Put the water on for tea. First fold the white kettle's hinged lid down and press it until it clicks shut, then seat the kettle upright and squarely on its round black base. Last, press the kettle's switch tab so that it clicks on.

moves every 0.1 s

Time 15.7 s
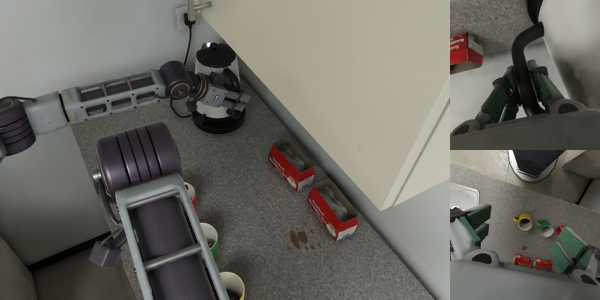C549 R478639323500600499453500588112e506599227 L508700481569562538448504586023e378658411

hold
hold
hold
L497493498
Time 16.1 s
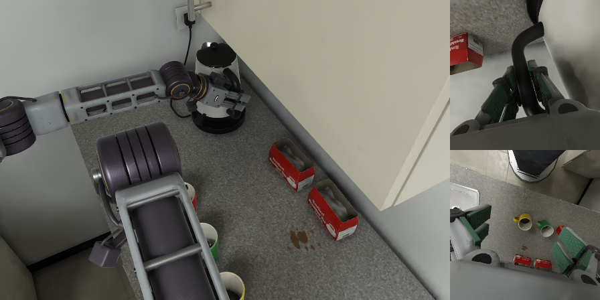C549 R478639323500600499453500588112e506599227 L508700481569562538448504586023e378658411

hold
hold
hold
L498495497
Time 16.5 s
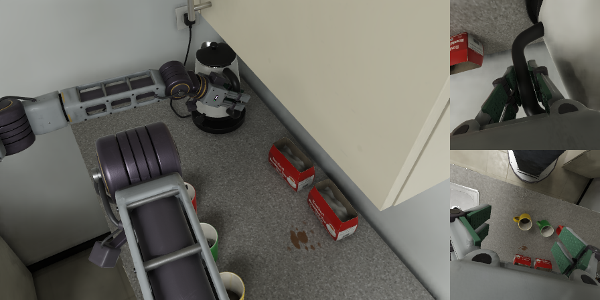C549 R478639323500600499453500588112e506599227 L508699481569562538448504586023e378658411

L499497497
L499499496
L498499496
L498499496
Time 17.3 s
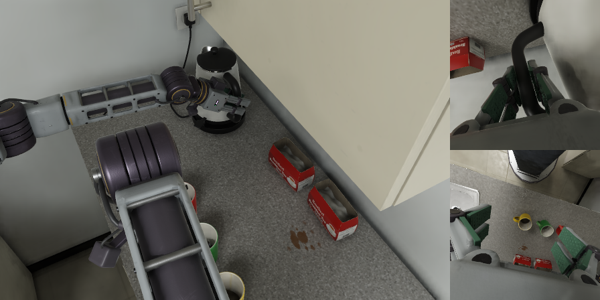C549 R478639323500600499453500588112e506599227 L508703480569562538448504586023e378659411

L498499497
L499499498
L498499498
L498499498
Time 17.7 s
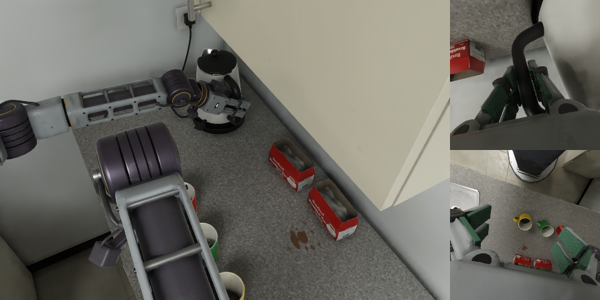C549 R478639323500600499453500588112e506599227 L508705480569562538449504586023e379660410

L498499498
L498499498
L497500498
L497502498
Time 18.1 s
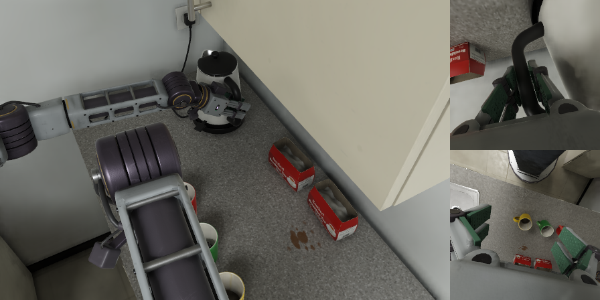C549 R478639322500600499453500588112e506599227 L508707479568562539449503586023e379660410

L497504499
L498494498
L498494499
hold
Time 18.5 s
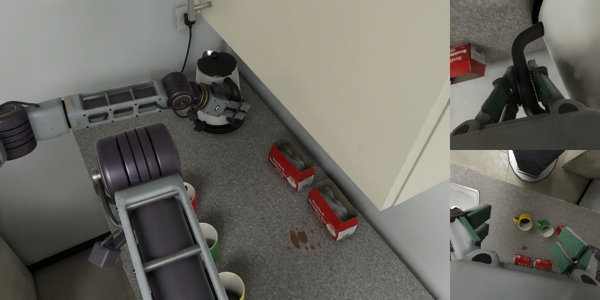C549 R478639323500600499453500588112e506600228 L508707479568562539448503585023e379660410

hold
L498495498
hold
L499498499499500499527
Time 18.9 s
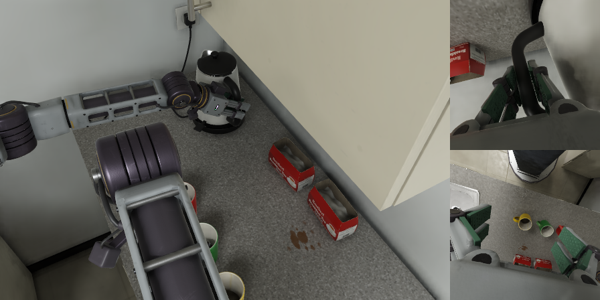C549 R478639323500600499453500588112e506600228 L508707479568562539449503586023e379660410

L498498498
L496500496
L495501496
L492500495
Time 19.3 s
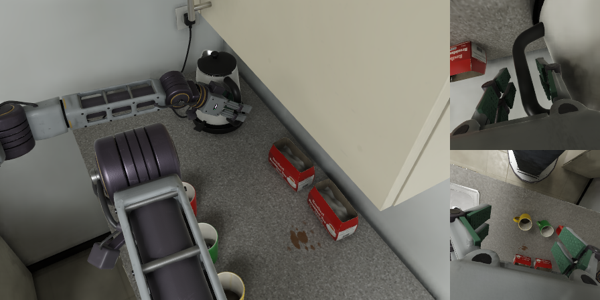C549 R477639322500600500453500588112e506600228 L507706479569562538449505586050e378660410

L485500489
L476499483
L468498479
L466498477
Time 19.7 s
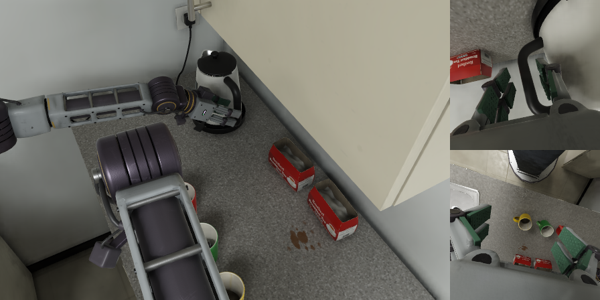C549 R478639323500600499453500588112e506600228 L498706474569562539448504585050e365658412

L471499480
L481499486
L491499493
hold
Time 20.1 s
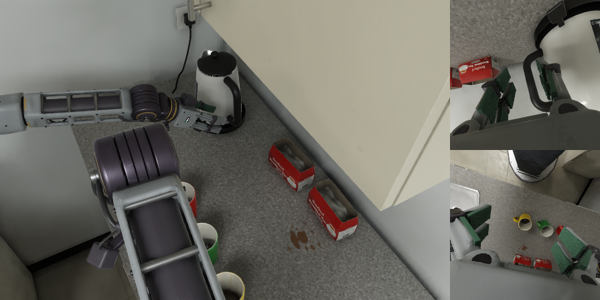C549 R477639322500600500453500588112e506600228 L489706468569561539448504585050e355654412

hold
L500498498
hold
L499497498500500500460
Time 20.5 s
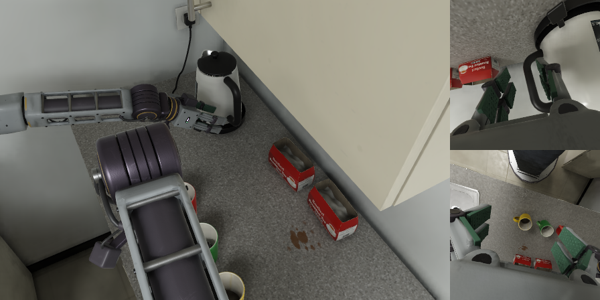C549 R478639323500600499453500588112e506600228 L490707468569562539448504585050e355654412

L495499502500497500460
L491502506501493499460
L486506510502488499469
L482508513503485499500
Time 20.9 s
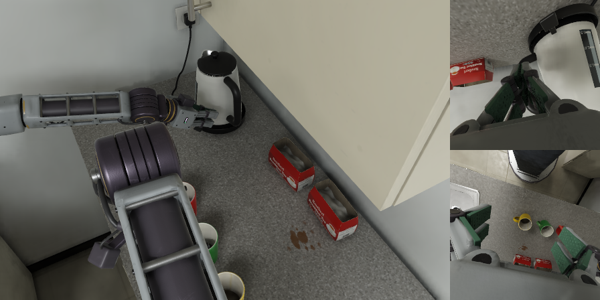C549 R477639322500600499453500588112e506600228 L486708471565561546440503580000e354655412

L480509515504483499500
L480509516504482499500
L485511513503486499500
L490513510502490500500
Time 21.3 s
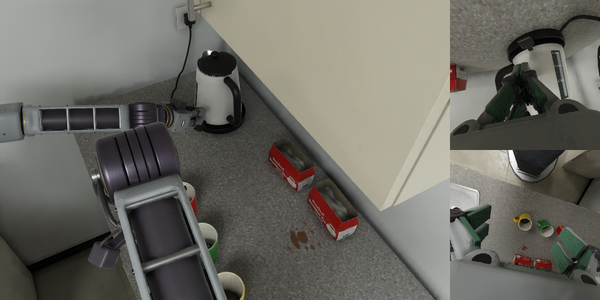C549 R477639322500600499453500588112e506600228 L478713478553557563423501564000e353659411

L496516507
L500518504501498500500
L501515502
L500511499
